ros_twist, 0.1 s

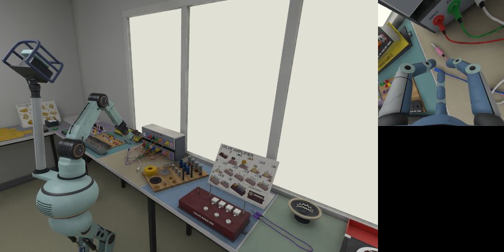R 632 31 98, 58 -1 -82, -81 -14 -57, 24, tips 0 -20 146, 17 10 147, -17 10 147. Base. Camera -872 -1080 857, 89 33 -31, 35 -94 2

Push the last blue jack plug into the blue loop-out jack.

twist: {linear: {x: -0.108, y: 0.093, z: -0.054}, angular: {x: 0.30, y: -0.03, z: 0.95}}
gripper: {position: 0.024}
thumb: {thumb_x: 0.000, thumb_y: 0.000, thumb_z: 0.000}
index: {index_x: 0.000, index_y: 0.000, index_z: 0.000}
middle: {middle_x: 0.000, middle_y: 0.000, middle_z: 0.000}
cmd_vel: {linear: {x: 0.000, y: 0.000}, angular: {z: 0.00}}
